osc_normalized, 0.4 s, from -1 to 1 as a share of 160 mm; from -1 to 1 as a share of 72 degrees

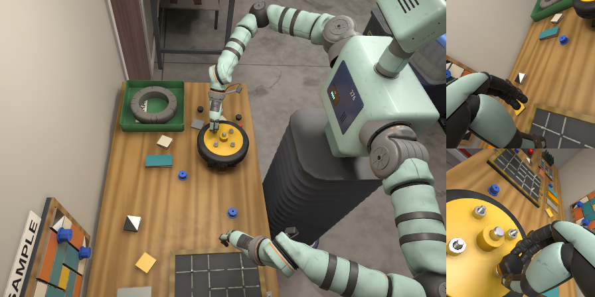R 429 -116 1007, 0 -2 -100, 26 97 -2, 21, tips 13 23 104, 20 58 105, 6 55 105. L 399 376 1103, 0 0 -100, -83 56 1, 47, tips 13 -9 105, 20 -69 106, 6 -69 105. Base. Camera 522 587 1898, -11 -55 -83, -99 6 9

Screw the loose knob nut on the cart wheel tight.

[-0.008, 0.002, -0.003, -0.003, 0.000, -0.596, 0.84, 0.000, 0.000, 0.000, 0.000, 0.000, 0.000, 0.000, 0.000, 0.000, 0.002, -0.003, 0.000, 0.000, 0.000, 0.000, -0.16, 0.000, 0.000, 0.000, 0.000, 0.000, 0.000, 0.000, 0.000, 0.000, 0.000, 0.000, 0.000]
